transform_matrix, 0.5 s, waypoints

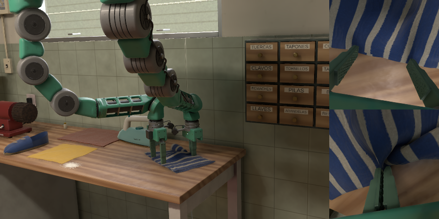R 559 -52 -2, 0 0 -100, 44 90 0, 3. L 410 28 24, 0 -1 -100, -44 -90 0, 98. Base. Camera -844 -1056 579, 76 62 -20, 63 -78 -5
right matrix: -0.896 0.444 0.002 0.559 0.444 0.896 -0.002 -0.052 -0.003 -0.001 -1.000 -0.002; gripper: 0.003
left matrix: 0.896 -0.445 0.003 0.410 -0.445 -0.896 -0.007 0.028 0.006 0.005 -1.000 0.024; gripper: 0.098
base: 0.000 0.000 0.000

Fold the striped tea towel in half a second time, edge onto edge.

right matrix: -0.896 0.444 0.002 0.558 0.444 0.896 -0.002 -0.053 -0.002 -0.001 -1.000 -0.003; gripper: 0.006
left matrix: 0.896 -0.445 0.005 0.412 -0.445 -0.896 -0.007 0.029 0.007 0.004 -1.000 0.009; gripper: 0.089
